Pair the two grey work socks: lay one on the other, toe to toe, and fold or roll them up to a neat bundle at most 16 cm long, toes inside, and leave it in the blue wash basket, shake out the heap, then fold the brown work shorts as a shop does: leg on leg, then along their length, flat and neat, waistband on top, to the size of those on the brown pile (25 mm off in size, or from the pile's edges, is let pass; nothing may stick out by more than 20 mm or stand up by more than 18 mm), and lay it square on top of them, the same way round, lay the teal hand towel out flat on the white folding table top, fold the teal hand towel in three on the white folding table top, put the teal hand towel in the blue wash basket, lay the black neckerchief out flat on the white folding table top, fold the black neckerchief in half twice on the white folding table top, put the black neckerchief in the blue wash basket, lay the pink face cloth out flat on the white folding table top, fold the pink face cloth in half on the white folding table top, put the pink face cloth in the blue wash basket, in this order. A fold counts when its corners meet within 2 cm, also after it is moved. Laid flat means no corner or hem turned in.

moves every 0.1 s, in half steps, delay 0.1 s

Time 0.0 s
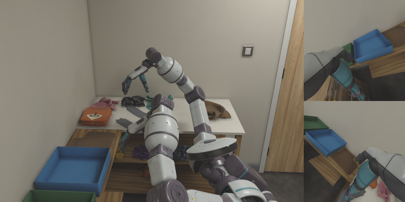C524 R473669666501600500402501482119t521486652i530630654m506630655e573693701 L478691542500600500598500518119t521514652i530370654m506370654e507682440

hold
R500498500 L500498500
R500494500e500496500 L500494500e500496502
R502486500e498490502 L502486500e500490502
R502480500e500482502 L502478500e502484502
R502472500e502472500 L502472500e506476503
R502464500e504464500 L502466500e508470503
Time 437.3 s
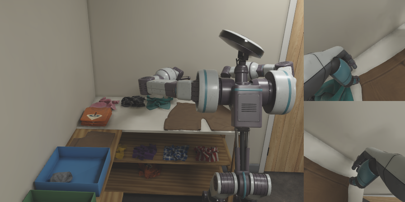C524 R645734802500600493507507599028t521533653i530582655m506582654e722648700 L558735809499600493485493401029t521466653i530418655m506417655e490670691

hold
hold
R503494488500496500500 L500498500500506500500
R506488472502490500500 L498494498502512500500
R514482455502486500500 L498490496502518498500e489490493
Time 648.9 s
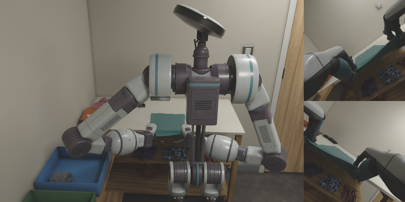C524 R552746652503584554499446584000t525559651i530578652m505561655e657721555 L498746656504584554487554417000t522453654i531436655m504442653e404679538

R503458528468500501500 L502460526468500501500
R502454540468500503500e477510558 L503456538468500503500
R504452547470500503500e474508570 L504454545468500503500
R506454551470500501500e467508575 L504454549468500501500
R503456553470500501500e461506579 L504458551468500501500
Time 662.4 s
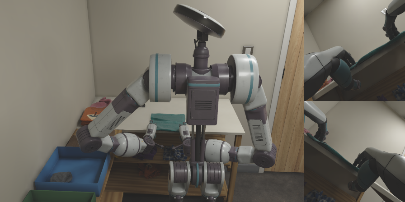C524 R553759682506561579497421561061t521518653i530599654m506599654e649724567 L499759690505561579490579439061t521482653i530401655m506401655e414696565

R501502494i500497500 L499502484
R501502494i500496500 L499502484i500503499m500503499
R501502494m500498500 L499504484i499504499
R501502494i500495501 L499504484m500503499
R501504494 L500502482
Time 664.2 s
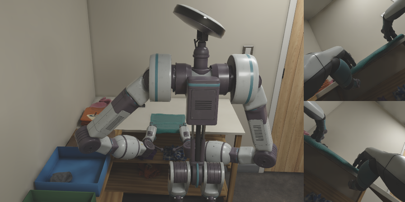C524 R553758681506555583496417556052t522523653i530598655m506593655e650724567 L499759685506555583489583445050t521477653i530406654m506407654e413696563

R499500506514500499500i500501500m500494500 L499502506514500499500i500504500m500504500
R500500504514500499500t500503500m500494500 L500500504514500499500t500496500i500504500m500504500
R500502502514500499500t500503500m500494500 L502502504514500499500t500496500i500504500m500504500
R500500502514500499500t500503500m500494500 L502500502514500499500t500496500i500504500m500504500
R500500502512500499500t500503500m500494499 L500500502512500499500t500496500i500504500m500504500
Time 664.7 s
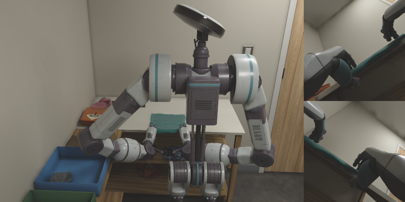C524 R553757683506544590496410544044t522528653i530599655m506585655e648724570 L500758686506544589489589456039t522472653i529412654m506413654e417699564

R500498502t500503500m500493499 L500498500508500499500t500496500i500504500m500504500
R500496500t499503500m500494499 L500496500t500496500i500504500m500505500
R500496498500500500500t499503500m500494500 L500494498t500496500i500505500m500505500
R500496496t500504500m500494500 L500494498t500496500i500505500m500505500
R501494494t500504500m500494500 L500494496498500500500t500496500i500505500m500505500
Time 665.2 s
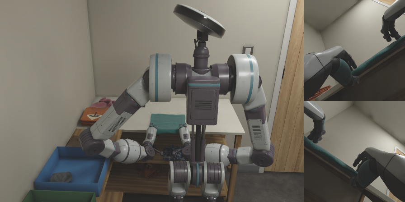C524 R553756683506541591496409541036t521532653i530599655m506578655e648724570 L500757686507541591490591460027t522466653i529419655m506419654e417699564

R499492494498500500500t500504500m500493499 L501492494496500500500t500496500i500505500m500505500
R501492494496500500500t500503500m500493499 L499490494496500502500t499496500i500505500m500505500
R501490494494500499500t500503500m500493499 L499490494496500502500t499496500i500505500m500505500
R500492496494500501500t500504500m500494499 L498492496494500499500t500495500i500505500m500505500
R498494498496500502500m500494499 L500494496494500499500t500495500i500505500m500505500
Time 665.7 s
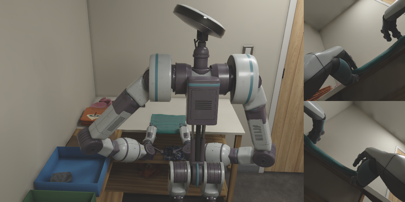C524 R553754681506544589496411545027t522537653i530599655m505569655e650724568 L499755685506545589490589456013t521460653i529426655m506427655e415697563

R498496498496500500500t500504500m500494500 Lt500495500i500506500m500505500
Rt500504500m500495500 Lt500495500i500506500m500506500
Rt500504500m500494500 Lt500494500i500507500m500506500
Rt500504500 Lt500492499i500508499m500506499
Rt500505500 Lt500497499i500509499m500507499
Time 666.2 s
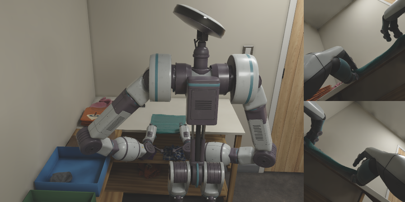C524 R553753681506546589495411546019t522541654i530599655m505563656e650724568 L500754685506546589490589455005t521458655i530432656m506433656e414696563

Rt500506500 Lt501486496i500509497m500505498
Rt500506499 Lt503473491i499516494m500508496
Rt500507499 Lt505460485i499521490m501511494
Rt500505499i500499500m501497498 Lt505458483i499521490m501512494
Rt501516494i500491499m501493496
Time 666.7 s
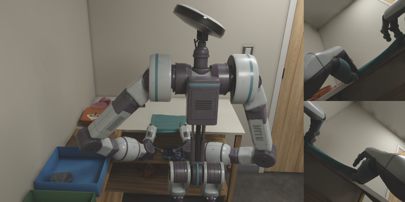C524 R553753681506546589495411546016t522545654i530599655m505563656e650724568 L500754685506546589490589455001t521457655i529436655m506436655e414696563

Rt503528489i500482498m502488494
Rt503533485i500480496m502486492 Lm501512493
hold
Rt501526488i500493498
hold
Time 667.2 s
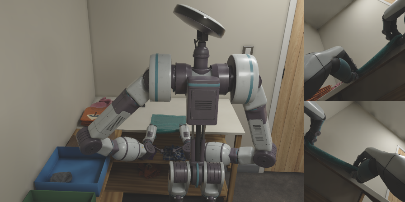C524 R553753681506546589495411546000t526555651i530581652m508566657e650724568 L500754684506546589490589455001t521457655i529436655m506435655e414696563

hold
Rt500525488i499494499 L498496498496500502500
L499494492490500501500
Rt500525488 L499492490488500501500
Ri500493498 L499494490488500501500
L499496494
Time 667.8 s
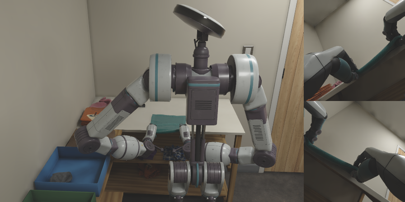C524 R553753681506546589495411546000t526556651i529581652m508567657e650724568 L499753683506552585489585448001t521457655i529436655m506435655e412694561

hold
hold
hold
L500494504t504466487i499518492m500508495
L499490506498498500500t502493496i501490501m499487500
L499494508t501525500i502466501m500465501
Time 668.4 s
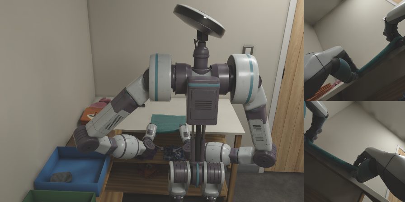C524 R553753681506546589495411546000t526556651i530581652m508567657e650724568 L499752683506553584489584447003t520456654i527434655m505432655e411693561

L499502506498500500500t502533500i503460500m500462501
L499506506498500500500t500537499i501469498m501475499
L500506504496500500500t500518499i500485498m500487499
L500506504m500494499
L499506506498500500500t500501500
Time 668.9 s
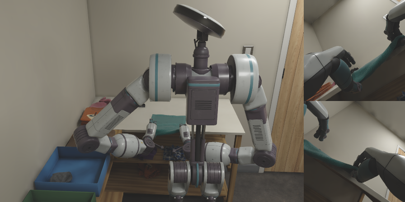C524 R553753681506546589495411546000t526556651i530581652m508567657e650724568 L499753684505555583490583445080t521493653i530392655m506393655e411693562

L499506506496500500500
L500506504
L500504504
L500506504498500500500
L499504506496500500500
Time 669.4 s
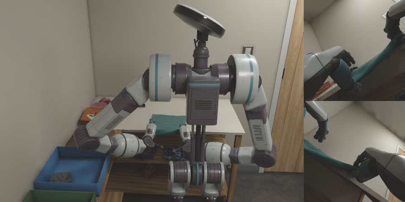C524 R553753681506546589495411546000t526556651i530581652m508567657e650724568 L499755685506557582490582443080t522492653i530392655m506392655e412694562

L499504506496500502500
L499504506
L500506504498500500500
L500506504496500500500
L499504506
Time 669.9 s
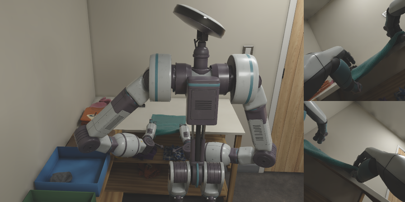C524 R553753681506546589495411546000t526556651i530581652m508567657e650724568 L499756686505560580489580441080t522492653i530392655m506392655e412694563

L499504506498500500500
L499504506498500500500
L500504504496500500500
L500504504
L500506504498500502500
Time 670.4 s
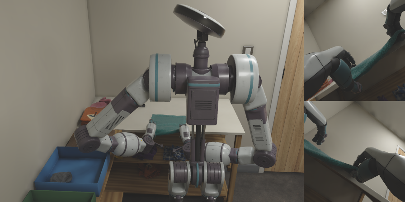C524 R553753681506546589495411546000t526556651i530581652m508567657e650724568 L499757688505562579489579439080t522492653i530392655m506392655e412694563

L499506506498500502500
L497504506496500500500
L497504506
L500504504496500500500
L500506504
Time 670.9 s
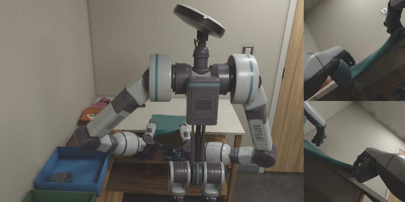C524 R553753681506546589495411546000t526556651i530581652m508567657e650724568 L499758689505564577489577437080t522492653i530392655m506392655e412694564

hold
hold
hold
L500504500
L500508500
L500508504
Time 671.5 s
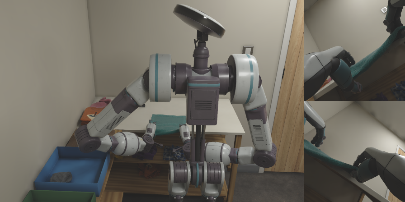C524 R553753681506546589495411546000t526556651i530581652m508567657e650724568 L499760689505564577489577437080t522492653i530392655m506392655e413695564

L501504508
L501502510
L501502510
L501500510
L501500510
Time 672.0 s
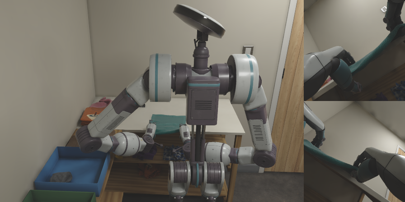C524 R553753681506546589495411546000t526556651i530581652m508567657e650724568 L499760691505564577489577437080t522492653i530392655m506392655e414696565

L499500508
L500500504
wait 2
L500500502
L501500506
L501500510
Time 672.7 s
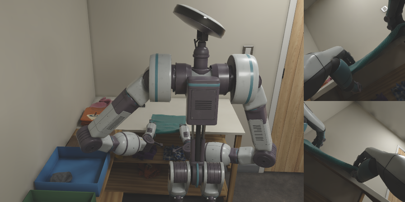C524 R553753681506546589495411546000t526556651i530581652m508567657e650724568 L499760693505564577489577437080t522492653i530392655m506392655e414696566

L501500510
L499500510e499500510
L499500510e499500512
L499500508
hold
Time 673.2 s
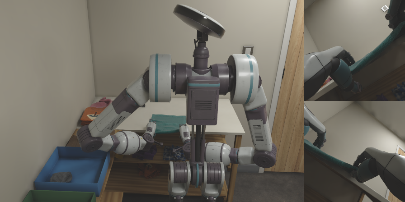C524 R553753681506546589495411546000t526556651i530581652m508567657e650724568 L499760695505564577489577437080t522492653i530392655m506392655e414696568

hold
hold
L500502502498500500500
L501500506496500502500
L501498508496500502500
L501498508494500501500
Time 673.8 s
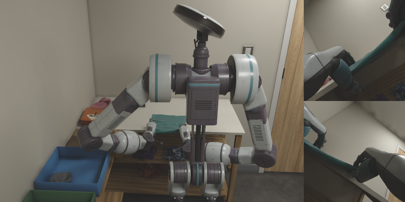C524 R553753681506546589495411546000t526556651i530581652m508567657e650724568 L499760696505565575489575435080t522492653i530392655m506392655e414696569

L499498506492500501500
L499496506492500499500
L499498506494500499500
L499498506494500501500
L501498506494500501500
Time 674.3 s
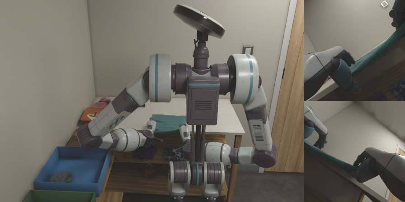C524 R553753681506546589495411546000t526556651i530581652m508567657e650724568 L499759698504570571488571431080t522492653i530392655m506392655e413695570

hold
hold
hold
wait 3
L498498496
L499496492
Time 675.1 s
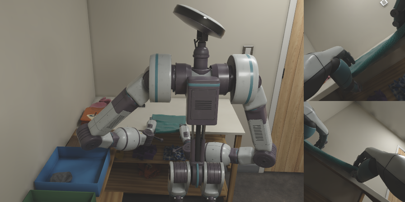C524 R553753681506546589495411546000t526556651i530581652m508567657e650724568 L499759698504571570488570430080t522492653i530392655m506392655e413695570

L499492486
L502490478504500500500
L501492470510500499500
L499496464516500497500
L499494464520502498500
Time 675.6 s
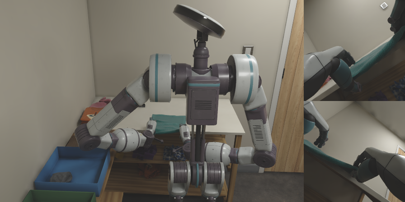C524 R553753681506546589495411546000t526556651i530581652m508567657e650724568 L499757692505566575489575434080t522492653i530392655m506392655e412694566

L501494468520502498500
L500490478518500500500
Rt500525488 L501486488516500499500
L502484496512500499500
L502488498508500499500
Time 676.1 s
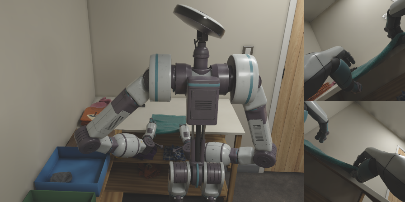C524 R553753681506546589495411546000t526556651i530581652m508567657e650724568 L499753687506555584489584446080t522492653i530392655m506392655e412695562

L500492500
hold
hold
hold
Li500515500m500512500
Li502508502m499508503
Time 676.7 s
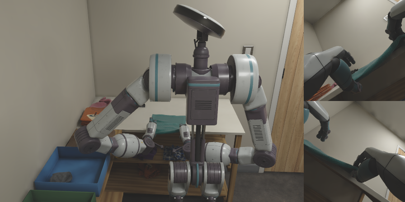C524 R553753681506546589495411546000t526556651i530581652m508567657e650724568 L499752687506553585489585448077t522492653i530395655m506394655e412695562

Li502508502m498508503
Li501508502m499508503
Li500508501m500510501
Li499508501m501511500
Li499510500m501512499
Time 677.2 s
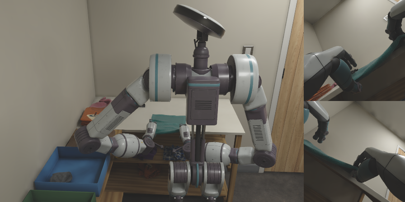C524 R553753681506546589495411546000t526556651i530581652m508567657e650724568 L499752687506553585489585448063t522492653i531409658m505410658e412695562

Li499511499m501512499
Li499513498m500512498
Li500512498m500512497
Li500511498m500510498
Li500507499
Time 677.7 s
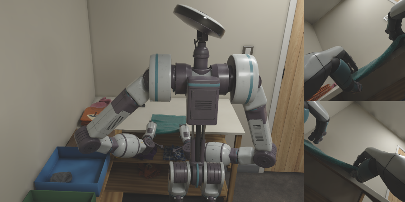C524 R553753681506546589495411546000t526556651i530581652m508567657e650724568 L499752687506553585489585448044t522492653i530428655m505429655e412695562

hold
L500504500
L500510500
L500512500
L500510500
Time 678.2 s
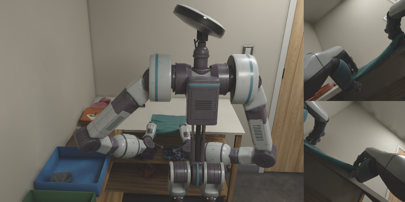C524 R553753681506546589495411546000t526556651i530581652m508567657e650724568 L499754687506553585489585448041t522492653i530431655m505432655e413695562

L500506500
L500504500
hold
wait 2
L498490502500498500500
L496482502e492490505
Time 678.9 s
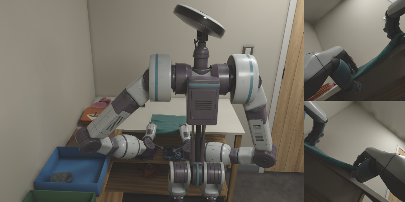C524 R553753681506546589495411546000t526556651i530581652m508567657e650724568 L499754687506553585490585448041t522492653i530431655m505431655e413696562

L497482492
L498492480
L498506472
L498512476
L499518486
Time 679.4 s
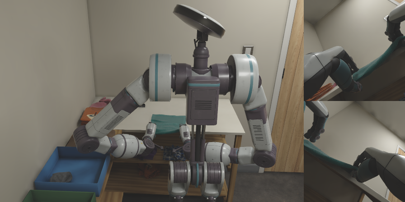C524 R553753681506546589495411546000t526556651i530581652m508567657e650724568 L498753682505553585490585448041t522492653i530431655m505431655e411693560

L500520498
L501514508
L501506514
L501498516
L500494518
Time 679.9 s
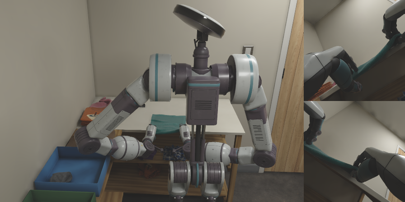C524 R553753681506546589495411546000t526556651i530581652m508567657e650724568 L499755684505553585490585448041t522492653i530431655m505432655e413695561

L501494516
L501496514
L501498512
L501500512
L501502510
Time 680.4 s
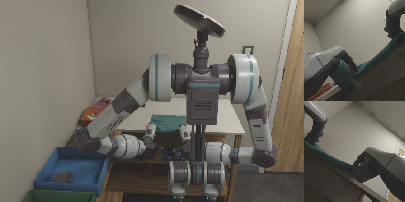C524 R553753681506546589495411546000t526556651i530581652m508567657e650724568 L499754687505553585490585448040t522492653i530432655m505432655e413696562

hold
hold
L500502502
Lt502482500
Lt501481502
Lt501479501
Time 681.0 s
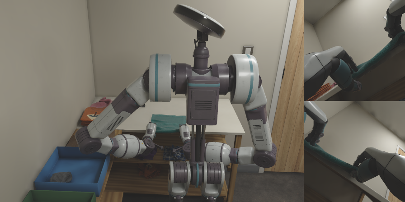C524 R553753681506546589495411546000t526556651i530581652m508567657e650724568 L499754688505553585490585448028t523479654i530432655m505432655e413696563

Lt502480500
Lt503478498
Lt503478497
Lt503480496
hold
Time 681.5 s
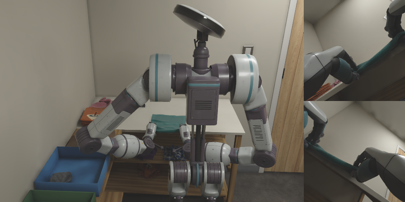C524 R553753681506546589495411546000t526556651i530581652m508567657e650724568 L499754688505553585490585448004t527453653i530428656m505430656e413696563

hold
hold
Lt496490497i499512496m501507497
Lt497479491i499520492m501511495
Lt499469486i499526489m501514493
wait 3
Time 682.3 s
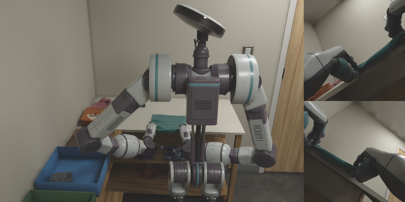C524 R553753681506546589495411546000t526556651i530581652m508567657e650724568 L499754688505553585490585448000t529451653i535430656m505434653e413696563

Lm501509496
hold
R500500498498500502500 L500502496
R499498492494500501500 L501500488494502501500
R500494482488500503500 L500498476490502501500
R498490474482502502500 L499494464486500501500
R499488466478502504500 L498488454482500500500t497470486
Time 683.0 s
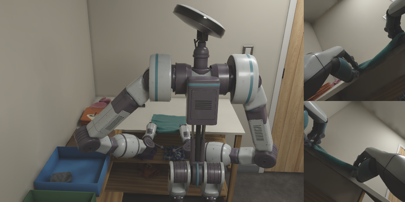C524 R553753678505551586496414551000t526556651i530581652m508567657e651724564 L499754684505557582489582444000t529450653i536430655m506437653e411693560

R498486460474502504500e513496469 L496484449478500502500
R498484458470500503500 L495484447476500502500
R498484458468500501500 L497484447474500502500e462450495
R497486462470500501500 L498484452474502502500
R497486468474500502500 L498486458476502502500
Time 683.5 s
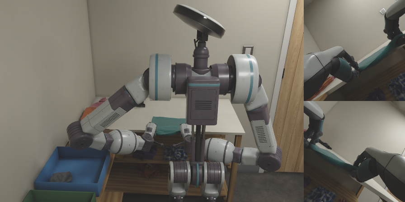C524 R552750667505571570498430571000t527557651i530581652m508566657e653723557 L498750670505572569488569429000t529450653i536431655m506438652e402681558

R498490474480500502500 L499490468482500502500
R500492480486500501500 L498492478486500501500
R499496488490500501500 L499496486492500501500
L499498494496500502500
hold
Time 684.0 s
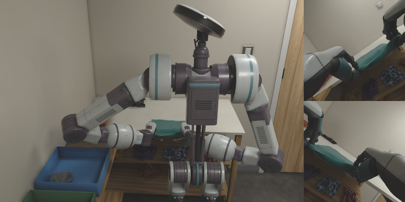C524 R552748661503581559499441581000t527557651i530581652m508566657e653723554 L497749663504581559487559420000t529450653i536431655m506438652e398676558

hold
hold
hold
R502494504496500500500 L502492504496500500500
R501486508490500501500 L501484506490500499500
R503478514484500501500 L501472512484500501500
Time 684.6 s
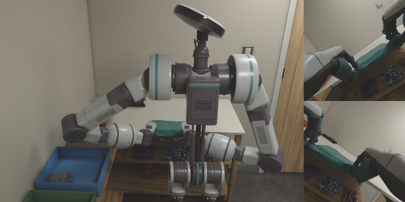C524 R552748662504582557499443582000t527557651i530581652m508566657e653723555 L498747664504582557487557419000t529450653i536431655m506438652e397674559

R502472518480500502500e491504533 L500464518480500502500
R502466526474500502500e488506547 L502456526474500502500
R503464534470500501500e481508557 L503454530470500501500
R503462538470500501500e474506562 L503452536470500501500
R502464540470500501500e472504568 L503456538468500501500
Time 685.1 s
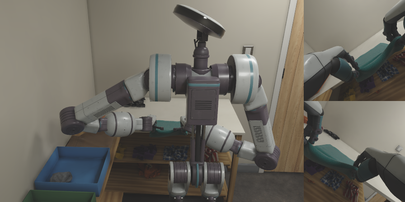C524 R552740667503592539499461592000t527557651i530581652m508566657e649724567 L498738669503592539487539409000t528450653i536431655m506439652e393667572

R502462544470500503500e467502575 L502456546468500503500
R504464549468500503500 L506458551468500503500
R505470553468500503500 L505464557468500501500
R505474557470500501500 L505472561470500501500t498469486
R503482556472500502500 L504480563472500502500
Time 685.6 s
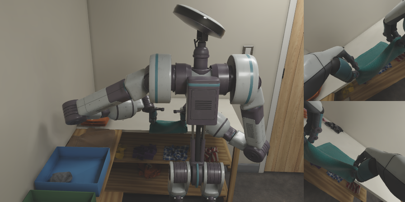C524 R553732678501599512500488599000t527557651i530581652m508565656e640724587 L499727681501599512487512402000t527451653i536432655m506439652e396667589

R503488556474500502500 L504488563474502502500
R503492553476500502500 L503492560476500502500
R504494547480500502500e477486556 L503496554480500502500e529512559
R503496536486502503500e484488543 L504498543486500501500
R504498526490502501500 L503498530490500501500
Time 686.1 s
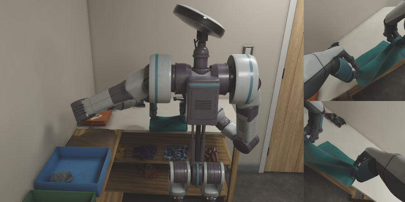C524 R554730691499600491499509600000t527557651i530581652m508565656e633721602 L500725695499600491486491401000t527451653i536432655m506439652e403671605

L503500514494500499500
R500498504
hold
hold
hold
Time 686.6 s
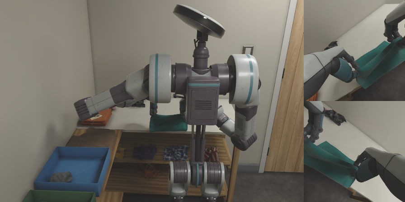C524 R554729693499599488500512599000t527557651i530581652m508565656e632721604 L500725698500599488486488402000t527451653i536432655m506439651e405672607

hold
hold
hold
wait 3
R501502506498500500500 L501502508498500500500
R503502514496500500500 L503502516496500500500
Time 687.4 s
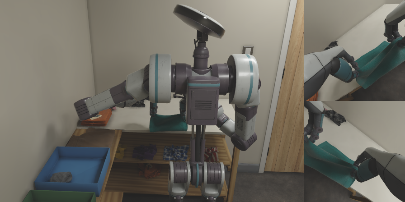C524 R554730693499599488500512599000t527557651i530581652m508565656e632721604 L500725698500599488486488402000t527451653i536432655m506439651e405672608

R504504524494500501500 L505506529494500501500
R507508531492500501500 L507510537492500501500
R509512537490500501500 L510514543490500501500
R509512539488500501500 L508514547488500501500
R505514539488500501500 L508518547488500501500
